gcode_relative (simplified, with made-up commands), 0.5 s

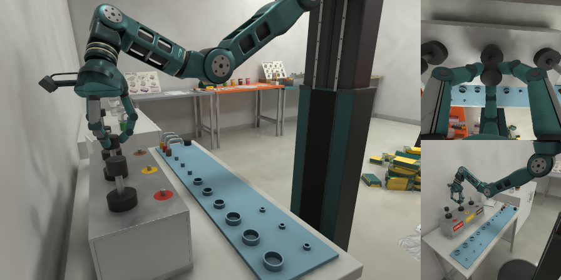R 649 69 224, 2 -1 -100, -44 -90 0, 26, tips 0 -20 151, 18 10 152, -19 11 151. Base. Camera 660 612 376, -40 -86 -31, -90 43 -4

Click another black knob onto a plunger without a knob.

G91 G1 X1.3 Y-3.2 Z-29.6 A0.0 B0.0 C0.0 S31.3
M100 (thumb) 0.0 3.0 -3.7
M100 (index) -2.4 -1.3 -5.5
M100 (middle) 3.2 -1.1 -5.5
